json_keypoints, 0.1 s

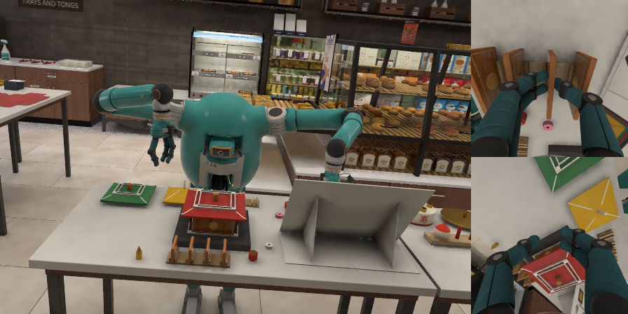R 473 -232 213, 0 0 -100, -85 53 0, 31, tips 0 -24 145, 12 23 146, -12 24 146. L 451 394 55, 0 0 -100, 100 -4 0, 4, tips 0 12 145, 12 -9 147, -12 -9 147. Base. Camera 1758 -86 678, -94 8 -32, 6 99 8
{"right": {"points": [472.4, -231.4, 333.0, 494.1, -245.0, 213.0, 451.0, -218.3, 212.9], "thumb": [0.0, -24.2, 145.1], "index": [11.5, 23.5, 146.3], "middle": [-11.5, 23.6, 146.2]}, "left": {"points": [451.1, 394.4, 175.2, 463.5, 393.5, 55.2, 439.4, 394.5, 55.2], "thumb": [0.0, 12.2, 145.4], "index": [11.5, -9.0, 146.6], "middle": [-11.5, -9.1, 146.5]}, "base": [0.0, 0.0, 0.000]}

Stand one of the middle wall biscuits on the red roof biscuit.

{"right": {"points": [472.4, -231.5, 333.2, 494.2, -245.1, 213.2, 450.8, -218.3, 213.1], "thumb": [0.0, -24.9, 145.2], "index": [11.5, 23.9, 146.1], "middle": [-11.5, 23.7, 146.1]}, "left": {"points": [451.1, 394.4, 179.2, 461.4, 393.6, 59.3, 441.4, 394.5, 59.2], "thumb": [0.0, -1.1, 139.8], "index": [11.5, 0.7, 142.8], "middle": [-11.5, 0.6, 142.8]}}
